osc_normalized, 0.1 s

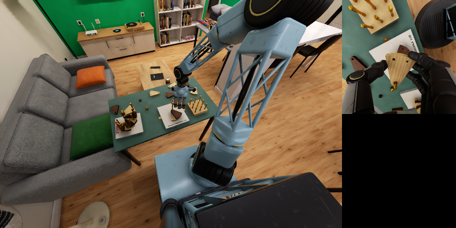R 549 -29 947, -2 0 -100, -93 38 2, 61, tips 0 -40 175, 30 31 177, 0 44 178, -30 30 177. Base. Camera 9 185 1639, 54 -14 -83, -25 -97 0

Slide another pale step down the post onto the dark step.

[0.002, -0.001, -0.105, 0.000, 0.000, 0.000, 0.39, 0.000, 0.000, 0.000, 0.000, 0.000, 0.000, 0.000, 0.000, 0.000, 0.000, 0.000, 0.000, 0.000, 0.000, 0.000]
